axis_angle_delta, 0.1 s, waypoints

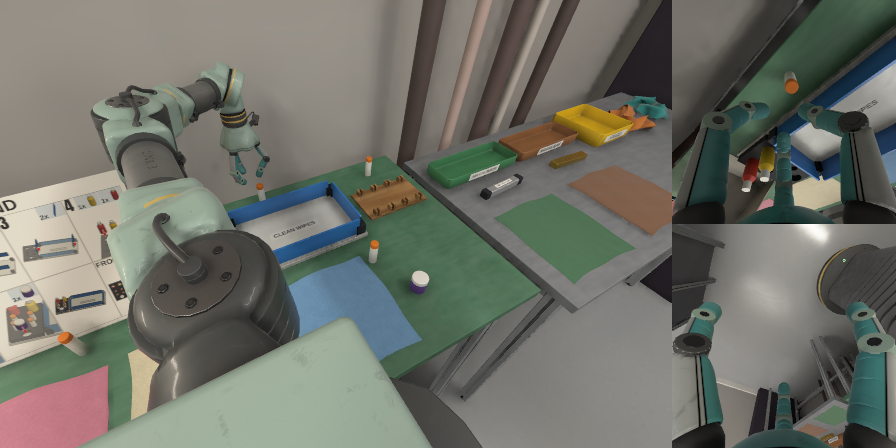R 265 -535 341, 0 0 -100, 0 100 0, 142, tips 0 -82 147, 71 41 147, -71 41 147. L 174 796 121, 0 0 -100, 97 -25 0, 39, tips 0 27 146, 24 -14 146, -23 -14 147. Base. Head 62 45. Camera 63 74 619, 33 62 -71, 88 -47 0

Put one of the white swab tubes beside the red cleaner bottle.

right position: -0.1 0.0 0.0; rotation: 0.39 -0.92 0.01 0.1
left position: 1.6 0.6 -1.1; rotation: 0.91 -0.41 0.08 0.5; gripper: 3.9; thumb: 0.0 0.0 0.0; index: 0.0 0.0 0.0; middle: 0.0 0.0 0.0
base: -0.1 0.0 0.0
